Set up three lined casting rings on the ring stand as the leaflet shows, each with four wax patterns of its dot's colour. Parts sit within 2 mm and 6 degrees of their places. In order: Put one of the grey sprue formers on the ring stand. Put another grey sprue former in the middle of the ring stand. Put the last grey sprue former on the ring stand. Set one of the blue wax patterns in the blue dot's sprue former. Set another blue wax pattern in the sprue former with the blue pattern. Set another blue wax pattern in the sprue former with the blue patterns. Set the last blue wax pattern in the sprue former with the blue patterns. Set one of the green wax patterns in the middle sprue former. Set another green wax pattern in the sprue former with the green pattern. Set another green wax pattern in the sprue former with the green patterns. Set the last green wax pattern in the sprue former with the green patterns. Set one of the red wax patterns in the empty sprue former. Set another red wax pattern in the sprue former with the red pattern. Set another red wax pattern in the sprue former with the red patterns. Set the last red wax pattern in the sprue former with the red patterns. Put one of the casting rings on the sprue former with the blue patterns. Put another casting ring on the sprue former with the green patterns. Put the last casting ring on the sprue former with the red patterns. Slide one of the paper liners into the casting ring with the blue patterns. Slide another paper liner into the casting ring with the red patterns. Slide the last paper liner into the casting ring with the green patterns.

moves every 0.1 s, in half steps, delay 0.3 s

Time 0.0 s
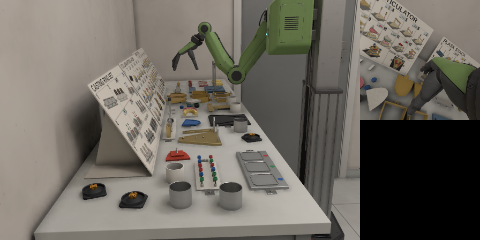C517 R500555675500600500401500514096t515488623i521606624m504606625r487607622e565565669

hold
Rm500498500
Ri498500500m500481499r500489501
Ri496500500m500456485r500458494
Ri495500500m502444462r502436467
Rm502457456r503448447
Ri498500500m502481468r502476456
Rr501496478
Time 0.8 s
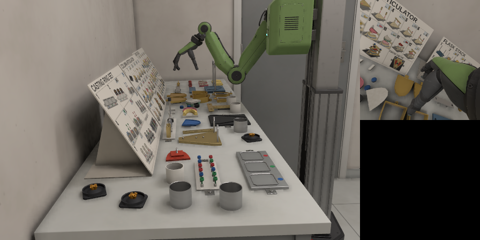C517 R500555675500600500401500514081t515488623i518606624m504563611r488565615e565565669

Rm500499494r500499493
Rm500500495r500500495
B500500502
B498500508
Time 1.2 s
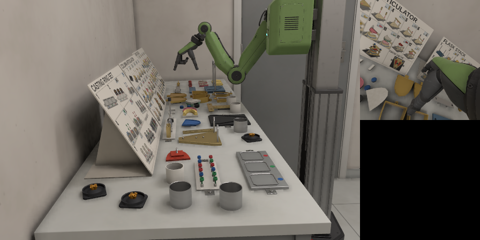C517 R500555675500600500401500514072t515488623i516605624m506544579r490540571e565565669

B496500517
B495500526
B493500534
R498500499 B492500541
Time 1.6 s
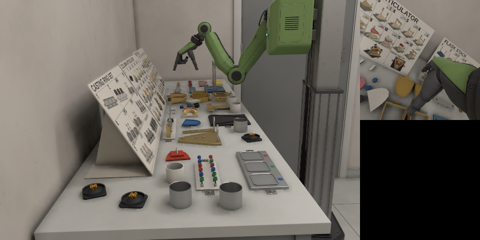C517 R499555672500600499401500512072t515488623i516605624m506544574r490540566e565565667

B490500548
B489499555
R500500497 B487499562
B486499567
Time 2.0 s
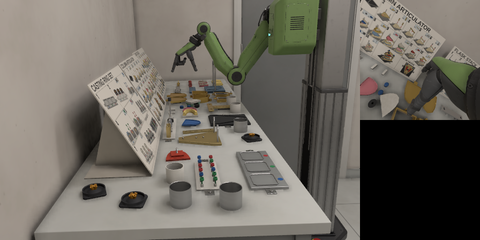C517 R497555656500600499400500500072t515488623i516605624m506544574r490540566e563565660

B485499571
B484499575
B484499579
B483499582
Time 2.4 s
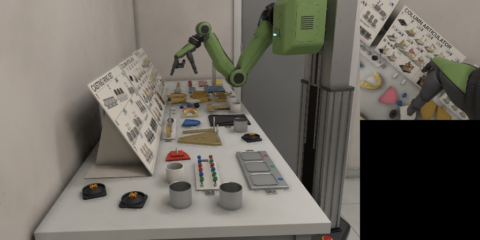C517 R498555630500600499402500481072t515488623i516605624m506544574r490540566e562565646

B483499584
B483498585
B483498585
B482498583
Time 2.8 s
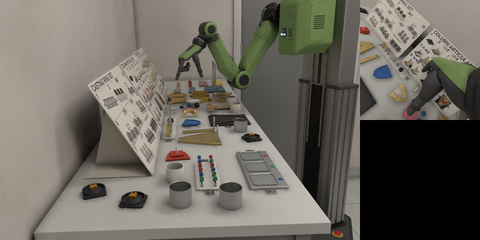C517 R506555599500600499409500458072t515488623i516605624m506544574r490540566e564565630

B483499580
R502498500 B484499578
B484499577
B485499573
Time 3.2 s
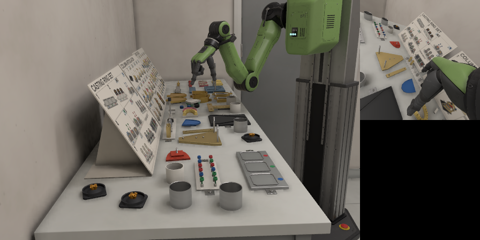C517 R521555570500600500423500437072t515488623i516605624m506544574r490540566e570565615

B486499567
B488499561
B489499554
B490499548
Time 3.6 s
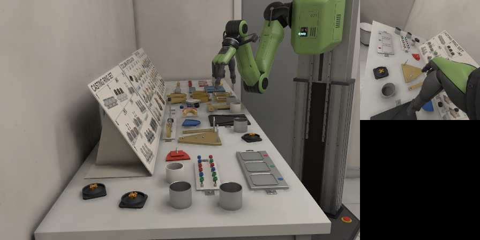C517 R541555549501600500438500421072t515488623i516605624m506544574r490540566e579565603

R500500500 B491499541
R499500502 B493499534
B495499525
B497500516
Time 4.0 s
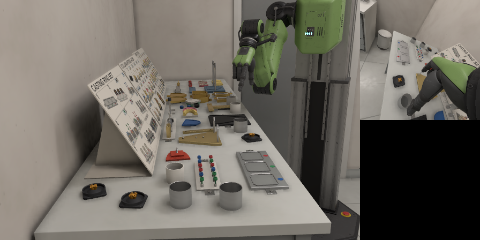C517 R556555537501600500451500413072t515488623i516605624m506544574r490540566e586565596

B498500509
R499500502
hold
R500500500
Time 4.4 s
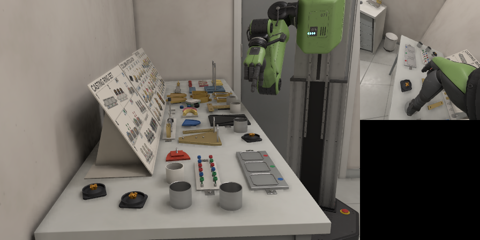C517 R562555533500600500455500411072t515488623i516605624m506544574r490540566e588565594

hold
hold
hold
R494518487t500505501i499496501
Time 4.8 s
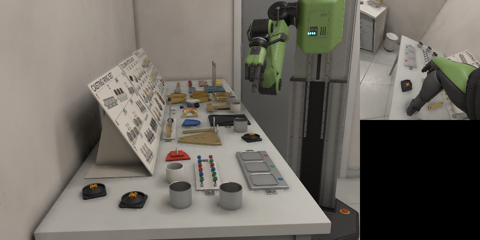C517 R562555533500600500455500411072t515488623i516605624m506544574r490540566e588565594

R486536474503500499500t500512501i499489501
R477554458t500512501i500489501
R471562445497500501500t500506501i500494501
R472572448t500519501i501481501m500500498r500500498
R480574461t500504500i500496500m501500500r500500499
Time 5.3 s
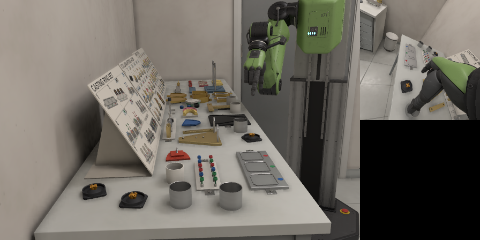C517 R560560529501600501455501411060t515496624i515597625m506544574r490540566e589566594

R488564479t501519500i501481500m500500498r500500498
R494546492t500495499i500506499m500500501r500500501
R498524499
Ri499510499
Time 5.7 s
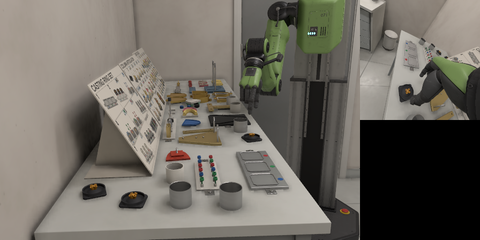C517 R555575520500600500455501411041t515508625i515585626m506544574r490540565e590568597

hold
R500500500
R500504500
R500520500
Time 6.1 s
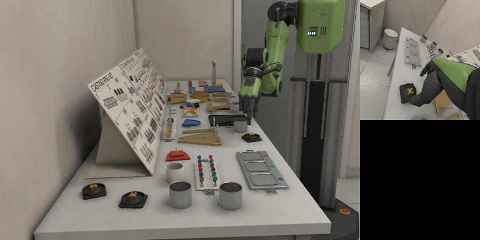C517 R555579519500600500455500411047t515505625i515589625m506544574r490540566e590569598

R499540502
R499558502500500500500
R499562502
R500554500
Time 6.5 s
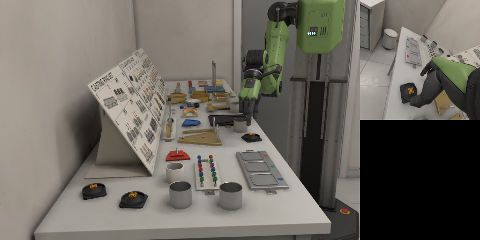C517 R555584519500600500455500411047t515504624i515589625m506544574r490540566e591570600

R500538500
R500522500
hold
hold
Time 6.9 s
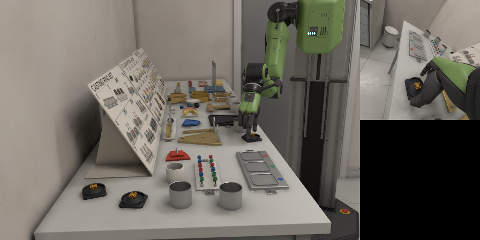C517 R555595519500600500455500411047t515504624i515589625m506544574r490540566e593572604

hold
Rt500505500i500495500
hold
Ri500495500
Rt500503500i500497500
Rt500507500i501493500m500500498r500500498
Rm500500497r500500497
R500490500t500508500i501492500m500500497
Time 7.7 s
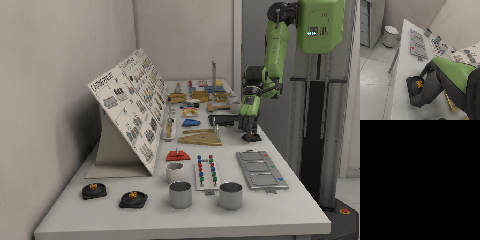C517 R555596519500600500455500411044t515506624i515586625m506544574r490540566e593572604

R500474500t501510500i501491500m500500497r500500497
R500452500t500510499i500490499m500500497r500500497
R500434500t500510499m500500497
R500432500t500510499i500490499m500500497r500500497
R500440500t501510499i501490499m500500497
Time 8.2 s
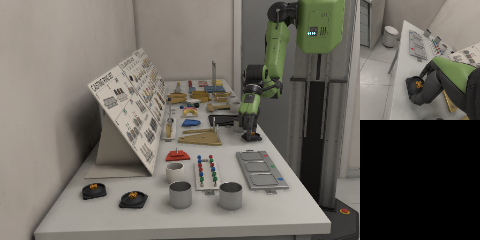C517 R555592519500600500455500411035t515512624i516581625m506544570r490540562e592571602

R500462500m500500497r500501497
R500482500i501490499m500500497
hold
Rm500501498r500501498
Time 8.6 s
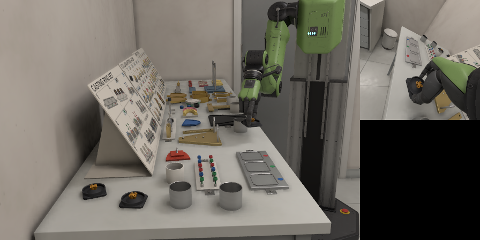C517 R555580519500600500455499411033t515513624i515580625m506544567r490540559e590569599

hold
B500500504
B500500515
B500500532
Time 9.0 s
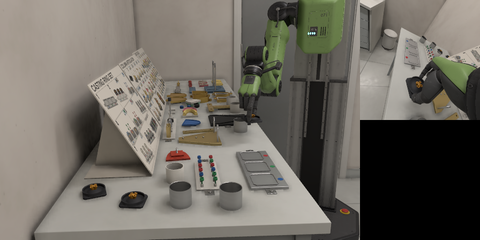C517 R555578519500600500455500411033t515514624i515579625m506545563r490542556e590568598

R503500497 B500500548
B500500559
B500500567
B500500570
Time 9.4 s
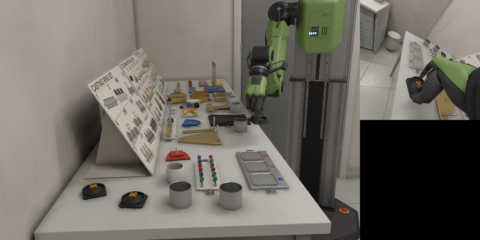C517 R565578511500600500463500407033t515514624i515579625m506545563r490542556e593568592

B500500569
B500500563
Rt500511499i501489499m500500499r500501500 B500500553
B500500539
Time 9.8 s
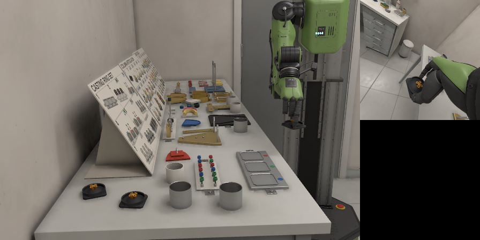C517 R591578496500600500482500402033t515514624i515579625m506545563r490542556e603568581

B500500523
hold
R499500501
hold
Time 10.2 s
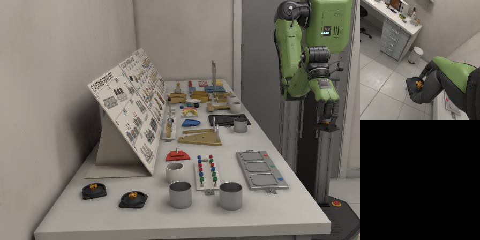C517 R609578489500600500494500400032t515515624i515578625m506545562r490543556e610568575

hold
hold
hold
E489498
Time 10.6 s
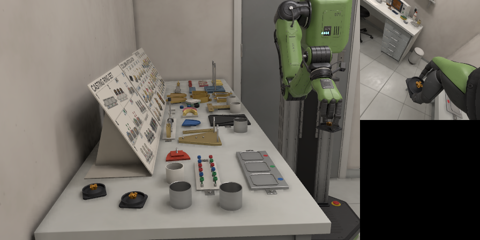C517 R609578489500600500494500400032t514515624i515578625m506545562r490543556e610568575

E467493
E436487
E404481
E376475
E356471
